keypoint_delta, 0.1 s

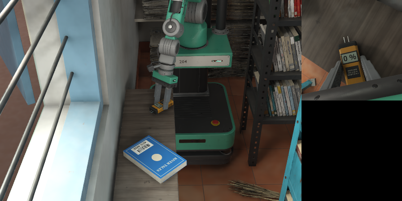R 13 1047 1489, -15 96 -24, -67 8 74, 44. Camera 1068, -2 57 82, 100 3 0

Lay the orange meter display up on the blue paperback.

R500499500493500506506498492
